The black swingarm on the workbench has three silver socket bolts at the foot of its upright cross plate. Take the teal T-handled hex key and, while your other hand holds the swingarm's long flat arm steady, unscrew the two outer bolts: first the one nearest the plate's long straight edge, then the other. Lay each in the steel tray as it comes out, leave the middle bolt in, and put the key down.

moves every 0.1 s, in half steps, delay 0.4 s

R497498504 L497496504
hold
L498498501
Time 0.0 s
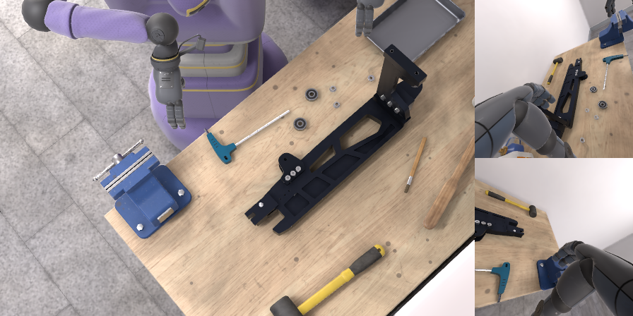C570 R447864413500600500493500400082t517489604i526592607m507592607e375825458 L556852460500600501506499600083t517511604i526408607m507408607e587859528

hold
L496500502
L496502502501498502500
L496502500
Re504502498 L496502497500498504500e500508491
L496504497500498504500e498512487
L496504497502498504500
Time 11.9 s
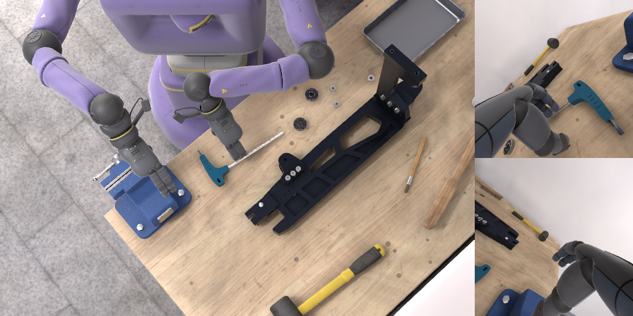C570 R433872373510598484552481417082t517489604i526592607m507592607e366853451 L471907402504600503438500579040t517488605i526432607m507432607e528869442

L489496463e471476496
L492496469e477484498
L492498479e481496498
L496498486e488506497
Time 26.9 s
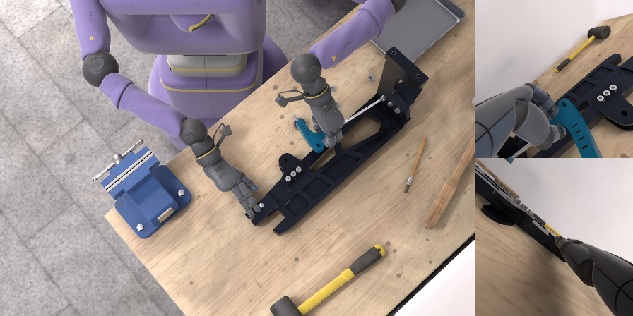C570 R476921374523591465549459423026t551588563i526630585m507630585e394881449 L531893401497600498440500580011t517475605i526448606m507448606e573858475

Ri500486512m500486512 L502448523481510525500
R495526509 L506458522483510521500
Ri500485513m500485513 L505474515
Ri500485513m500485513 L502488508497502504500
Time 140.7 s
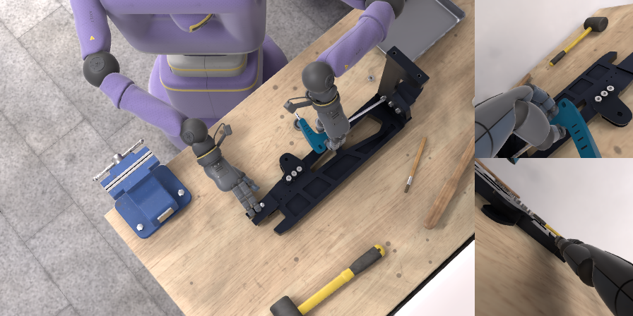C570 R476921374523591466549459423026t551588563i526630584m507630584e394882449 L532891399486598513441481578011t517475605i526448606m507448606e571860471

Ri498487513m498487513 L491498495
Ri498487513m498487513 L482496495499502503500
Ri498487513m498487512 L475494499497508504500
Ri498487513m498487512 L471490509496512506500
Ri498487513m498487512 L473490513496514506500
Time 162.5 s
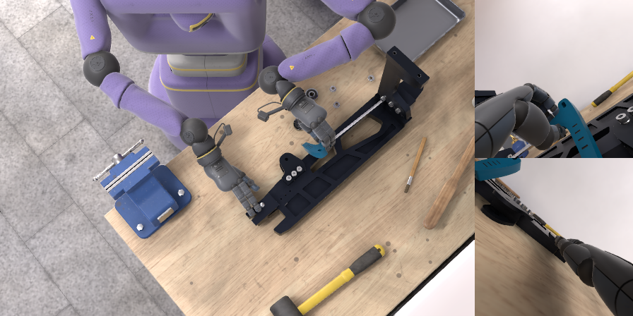C570 R476921374523591465549459423026t551588563i526630585m507630585e394882449 L530895397542574447447567552011t517475605i526448606m507448606e567869465

Ri498487513m498487512 L512458506551520565500
Ri498487513m498487512 L515460504549520561500
Ri498487513m498487512 L515468504538518548500
Ri498487513m498487512 L513478505525512534500
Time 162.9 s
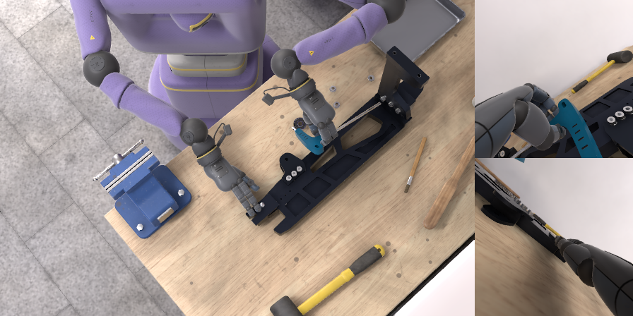C570 R476921374523591466549459423026t551588563i526630585m507630585e394882449 L530889399506595470438527574011t517475605i526448606m507448606e574863475

Ri498487512m498487512 L507488506513506518500
Ri498487512m498487512 L504496505
Ri498487512m498487512 L502498504
Ri498487512m498487512 L503496505
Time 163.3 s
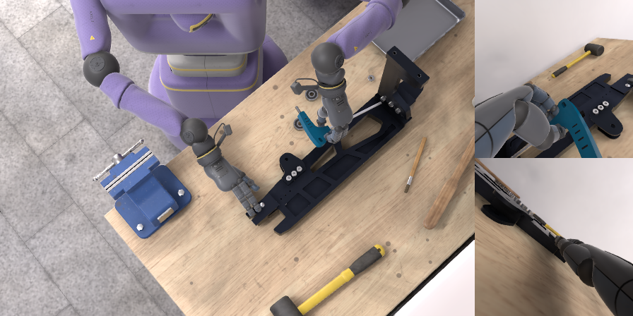C570 R476921374523591466549459423026t551588563i526630585m507630585e394882449 L532882400469595500446483582011t517475605i526448606m507448606e576861479

Ri498487512m498487512 L501492506
Ri498487512m498487512 L501490506
Ri498486513m498487513 L498490505
Ri498486513m498486513 L498490505
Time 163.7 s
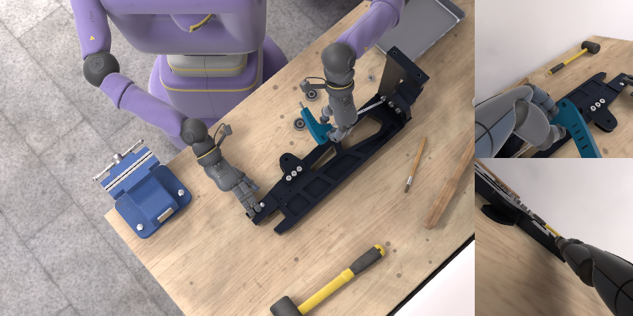C570 R476921374523591466549459423026t551588563i526629585m507629585e394882449 L533881401467594502447480582011t517475605i526448606m507448606e577861480

Ri498486513m498486513 L496496502503498496500
Ri498486513m498487513 L496504495505498496500
Ri498486513m498486513 L495518489508496489500
Ri498486513m498486513 L496528486513494485500
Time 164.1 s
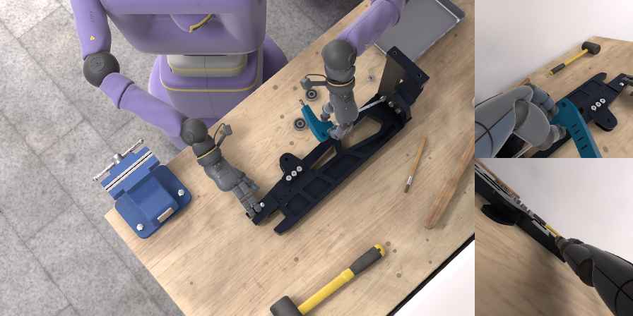C570 R476921374523591466549459423026t551588563i526630585m507630585e394882449 L533880402467594502447480582011t517475605i526448606m507448606e577861480

Ri498486513m498487513 L498532486514492482500
Ri498486513m498486513 L498532487512494483500
Ri498486513m498486513 L494530496510500484500
Ri498486513m498487513 L491526504507504486500
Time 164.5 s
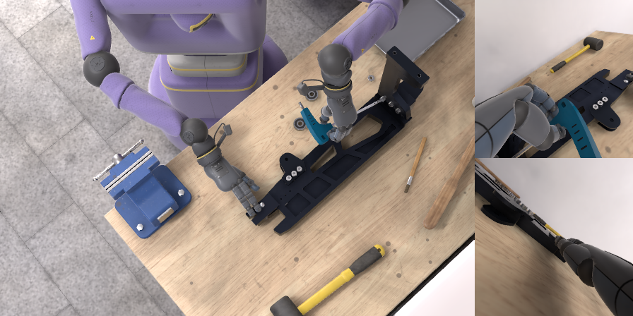C570 R476921374523591466549459423026t551588563i526630585m507630585e394882449 L533884400473596506443479580011t517475605i526448606m507448606e574860476

Ri498486514m498486513 L492516506504504489500
Ri498486514m498487513 L497504504
Ri498487513m498487513 Le501494502
Ri498487513m498487513
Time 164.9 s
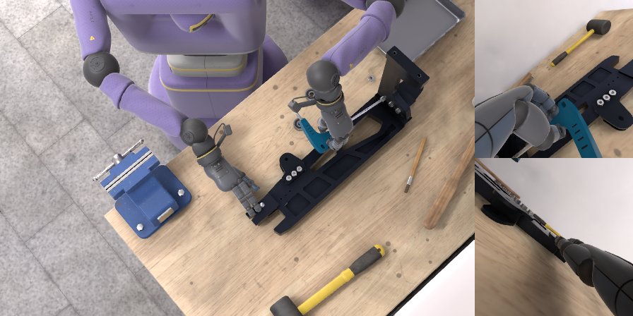C570 R476921374523591466549459423026t551588563i526630585m507630585e394882449 L532891399485598513440481578011t517475605i526448606m507448606e571861471

Ri498487513m498487513
Ri498487513m498487513 L499498503497500499500
Ri498488512m498488512 L497504504489500490500
Ri498488512m498488512 L496512506479500479500
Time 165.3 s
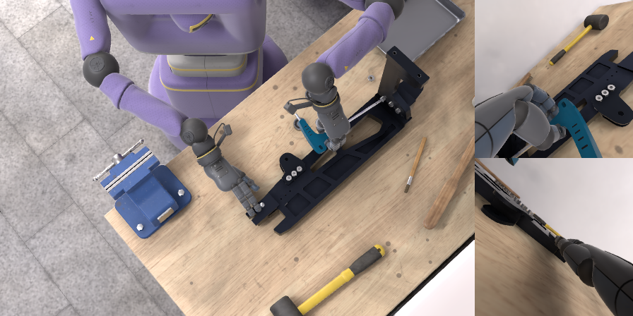C570 R476921374523591466549459423026t551588563i526630585m507630585e394882449 L532891399487598514440481578011t517475605i526448606m507448606e571860471

Ri498488512m498488512 L498512505462496467500
Ri498488512m498488512 L499508503446490457500
Ri498488512m498488512 L501506502439488451500
Ri498488512m498488512 L501506502437490450500
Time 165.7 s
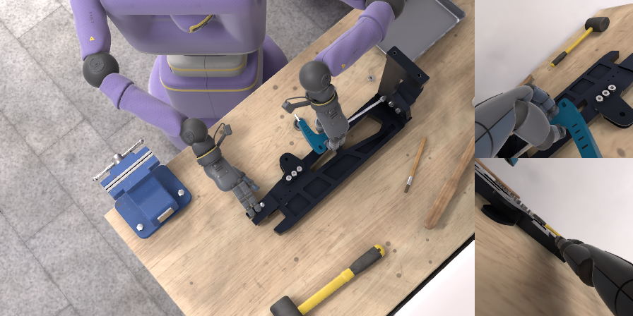C570 R476921374523591466549459423026t551588563i526630585m507630585e394882449 L532893400494600505439492579011t517475605i526448606m507448606e572861472

Ri498488512m498488511 L499506503440492453500e486520480
Ri498488511m498488511 L496508502446492457500
Ri498488511m498488511 L497504504457494465500
Ri498487512m498487512 L495504503471498476500
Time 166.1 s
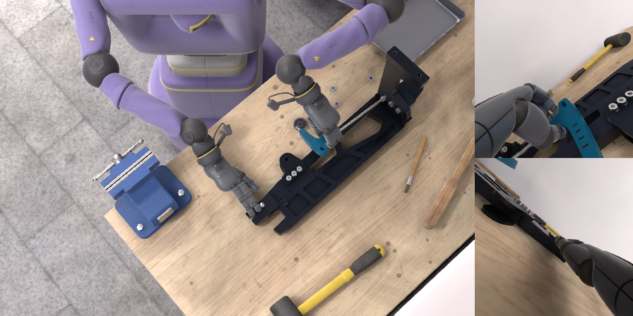C570 R476921374523591466549459423026t551588563i526630585m507630585e394882449 L533895399527590465440544567011t518475605i526448606m507448606e572865471

Ri498487513m498487512 L489500496489500492500
Ri498486513m498487513 L482498486506500504500
Ri498486513m498487513 L477492489524504517500
Ri498486513m498486513 L479488499539510530500
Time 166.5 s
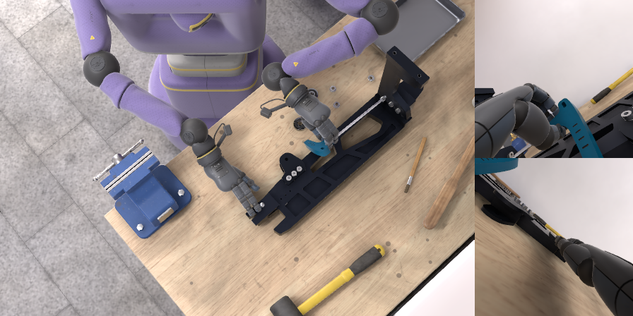C570 R476921374523591466549459423026t551588563i526630584m507630584e394882449 L533896398550564441453577544011t517475605i526448606m507448606e568869467

Ri498486513m498486513 L486482507551516542500e522470527
Ri498486513m498486513 L487480510559520549500e524466533
Ri498486513m498486513 L490476511563522554500
Ri498486514m498486513 L492476511565522553500
